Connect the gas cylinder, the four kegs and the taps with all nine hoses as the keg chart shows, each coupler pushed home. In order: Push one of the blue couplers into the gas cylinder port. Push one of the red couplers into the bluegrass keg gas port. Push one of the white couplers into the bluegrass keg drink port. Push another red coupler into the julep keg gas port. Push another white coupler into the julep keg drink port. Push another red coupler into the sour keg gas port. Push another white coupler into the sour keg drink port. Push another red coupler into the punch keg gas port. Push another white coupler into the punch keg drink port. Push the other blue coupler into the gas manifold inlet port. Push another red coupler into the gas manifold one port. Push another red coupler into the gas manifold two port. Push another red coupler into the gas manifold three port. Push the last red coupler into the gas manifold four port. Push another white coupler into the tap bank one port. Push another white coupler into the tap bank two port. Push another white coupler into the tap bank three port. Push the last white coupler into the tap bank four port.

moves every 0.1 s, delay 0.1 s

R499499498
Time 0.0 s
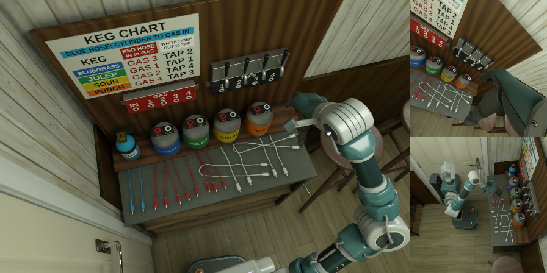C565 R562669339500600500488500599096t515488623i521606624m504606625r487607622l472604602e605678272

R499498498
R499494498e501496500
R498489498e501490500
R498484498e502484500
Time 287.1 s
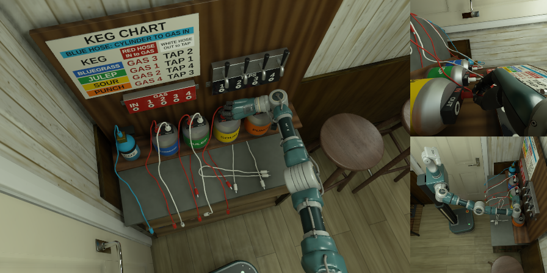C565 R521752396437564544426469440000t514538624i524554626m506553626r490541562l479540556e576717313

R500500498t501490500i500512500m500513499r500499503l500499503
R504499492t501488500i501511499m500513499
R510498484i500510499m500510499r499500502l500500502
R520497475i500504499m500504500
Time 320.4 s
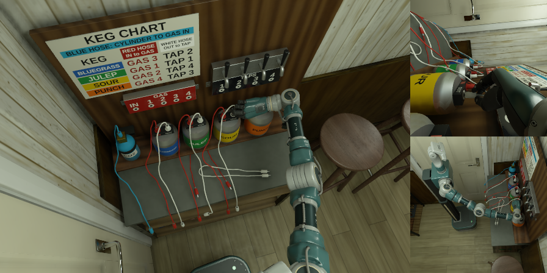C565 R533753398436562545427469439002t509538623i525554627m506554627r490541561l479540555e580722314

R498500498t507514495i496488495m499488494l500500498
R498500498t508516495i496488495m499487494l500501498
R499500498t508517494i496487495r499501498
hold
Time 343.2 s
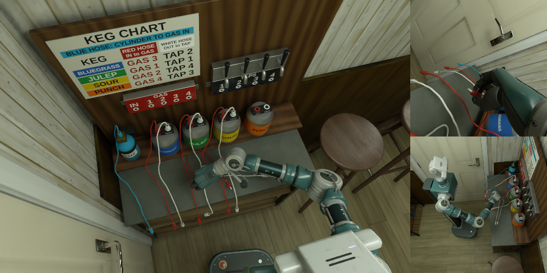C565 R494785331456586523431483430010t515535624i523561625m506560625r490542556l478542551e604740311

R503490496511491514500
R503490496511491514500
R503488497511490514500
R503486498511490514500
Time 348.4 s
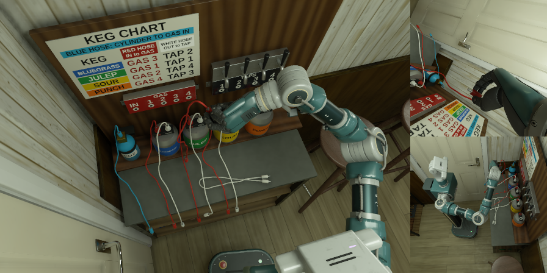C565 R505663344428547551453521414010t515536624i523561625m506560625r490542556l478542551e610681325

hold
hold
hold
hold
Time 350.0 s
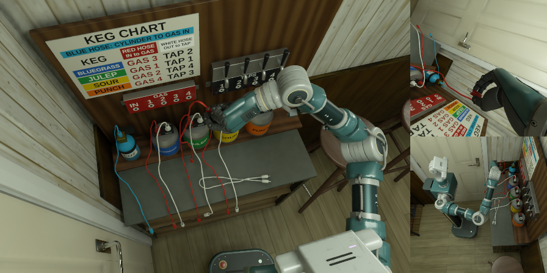C565 R505663344428547551453521414010t515536624i523561625m506560625r490543556l478542551e610681325

hold
hold
hold
hold
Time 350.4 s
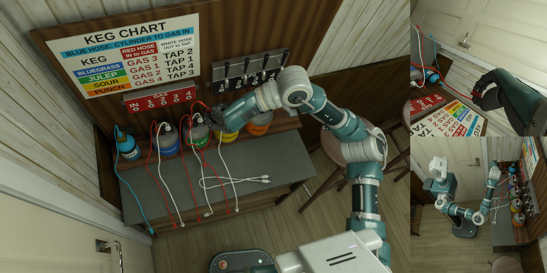C565 R505663344428547551453521414010t515536624i523561625m506560625r490543556l478542551e610681325

hold
hold
hold
hold
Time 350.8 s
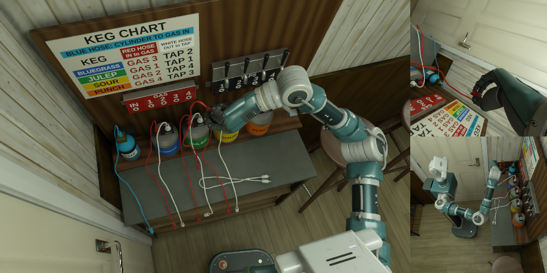C565 R505663344428547551453521414010t515536624i523561625m506560625r490543556l478542551e610681325

hold
hold
hold
hold
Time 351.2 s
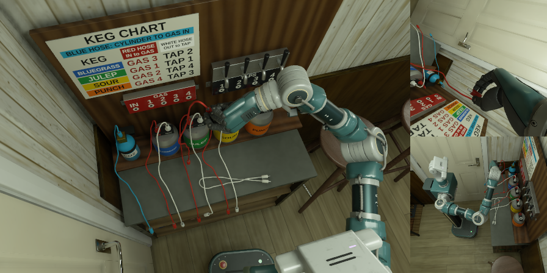C565 R505663344428547551453521414010t515536624i523561625m506560625r490543556l478542551e610681325

hold
hold
hold
hold
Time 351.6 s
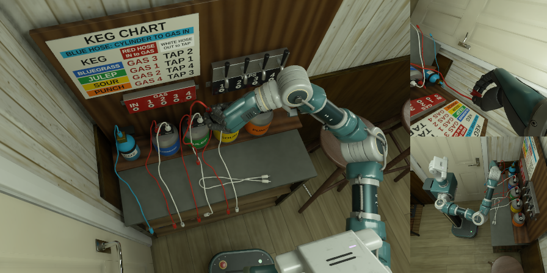C565 R505663344428547551453521414010t515536624i523561625m506560625r490543556l478542551e610681325

hold
hold
hold
hold
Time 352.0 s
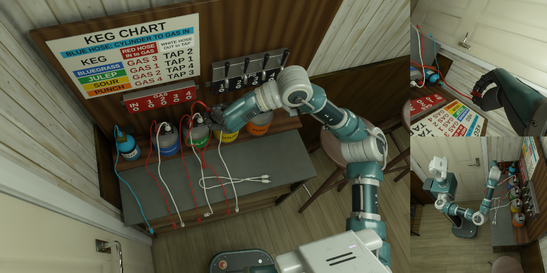C565 R505663344428547551453521414010t515536624i523561625m506560625r490543556l478542551e610681325

hold
hold
hold
hold
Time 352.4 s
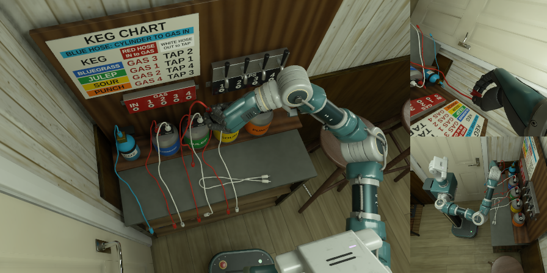C565 R505663344428547551453521414010t515536624i523561625m506560625r490543556l478542551e610681325

hold
hold
hold
hold
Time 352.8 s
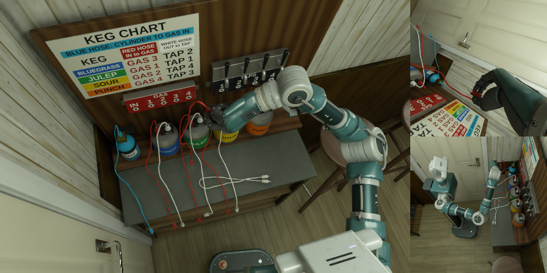C565 R505663344428547551453521414010t515536624i523561625m506560625r490543556l478542551e610681325

hold
hold
hold
hold
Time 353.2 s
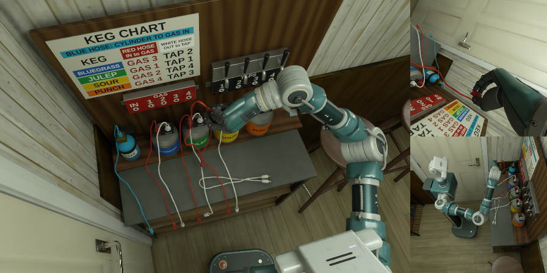C565 R505663344428547551453521414010t515536624i523561625m506560625r490543556l478542551e610681325

hold
hold
hold
R501500497500499500500
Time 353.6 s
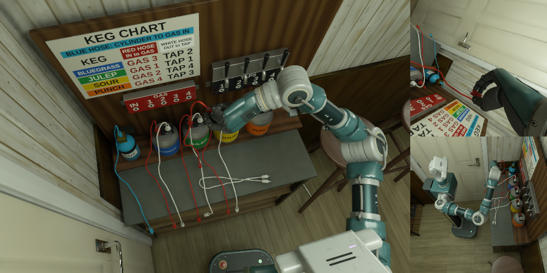C565 R505663344428547551453521414010t515536624i523561625m506560625r490543556l478542551e610681325

R511500491502497500500t502526489
R524501484503495501500
R535502477504493503500t502524490i498487496m499488494
R541503473504492503500
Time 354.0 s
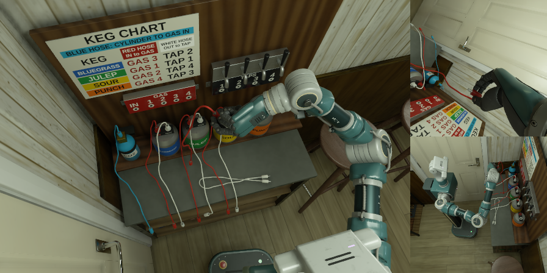C565 R513663339424544548458523412010t515536624i523561625m506560625r490543556l478542551e618684324

R543504472505491503500i498488496
R542506472505490503500t502523491m500489495
R542508473505490503500
R542510473505491503500
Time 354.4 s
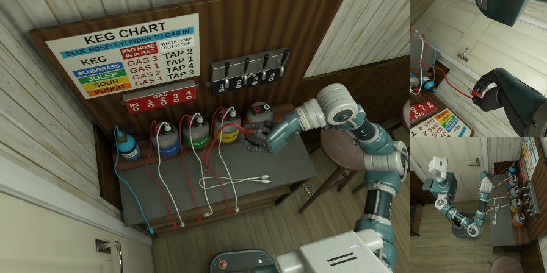C565 R531665327416537541469528409010t515535624i523561626m507560625r490543556l478542551e633693318

R542512473505491503500
R542514473504491503500
R541517475504491503500
R539521476504491504500e531530469
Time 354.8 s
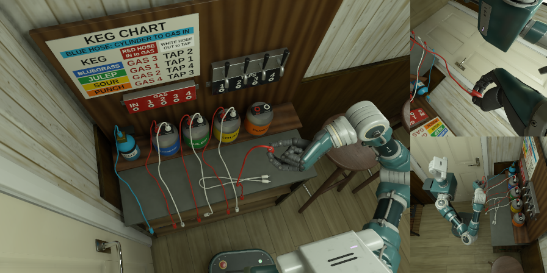C565 R549671316410530533478533408010t515535624i523561626m507560625r490543556l478542551e648702308

R537526477504491504500
R535530479504491504500
R531535481503493504500
R526540485502494504500
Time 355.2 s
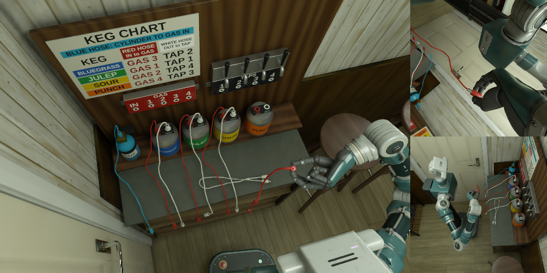C565 R565685307405522523487538408010t515535624i523561626m507560625r490543556l478542551e661714291

R519546489501495503500
R513549494500496503500
R506550499500498503500
R501551503499500502500
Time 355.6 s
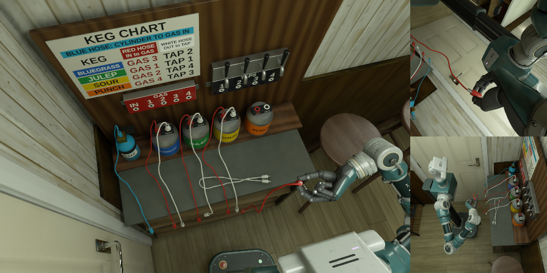C565 R570705305403517519489538408010t515535624i523561626m507560625r490543556l478542551e668723273

R498551507498501502500
R498550511498501502500
R497548517498502503500
R496544523497504503500
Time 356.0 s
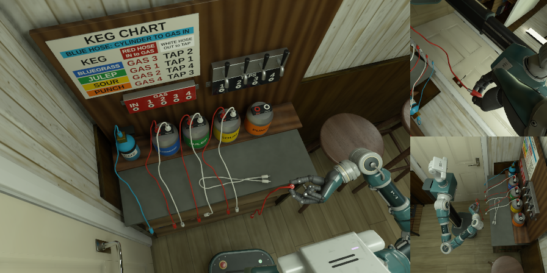C565 R570723309403514519486535407010t515535624i523561626m507560625r490543556l478542551e666732265

R495539530496505503500
R494533536495506503500e482523507
R493525541495508503500e479521513
R493517545495509503500
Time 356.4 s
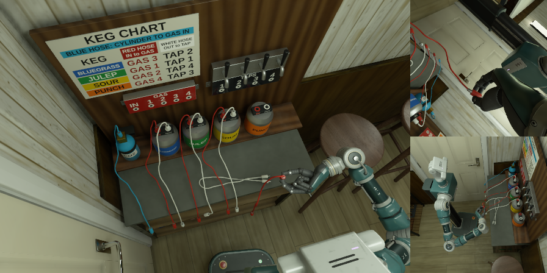C565 R568737324404510527477527407010t515535624i523561626m507560625r490543556l478542551e659741268

R493509547495509503500
R493504548495509503500
R493499548495510503500
R493496548495511503500
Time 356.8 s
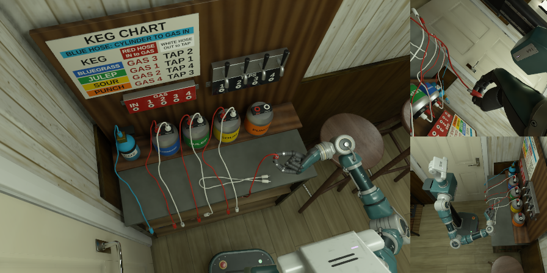C565 R566739345408508538464519409010t515535624i523561626m507560625r490543556l478542551e650745278

R492495548495511503500
R492494548495510503500
R492494549496510503500
R492495549496511503500t503523491
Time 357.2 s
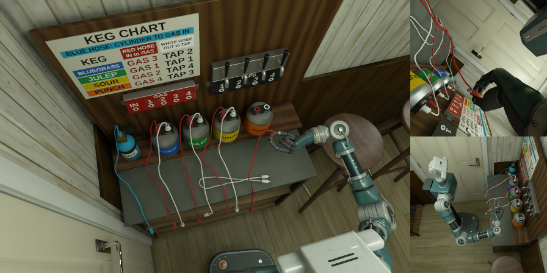C565 R563737369414507551450510414010t515535624i523561626m507560625r490543556l478542551e641744289

R492497548496512502500
R491498548496513502500
R490499548497514502500
R490503547498515501500
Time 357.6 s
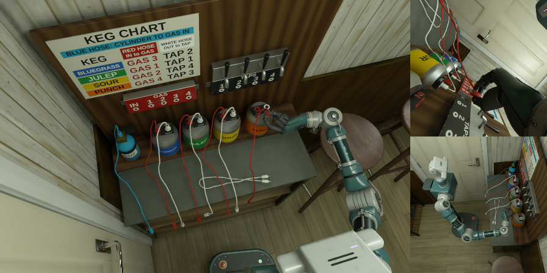C565 R561737390424507565435504424010t515535624i523561626m507560625r490543556l478542551e632741299

R491512542499516500500
R492522536500515500500
R494528523501511500500
R496527511
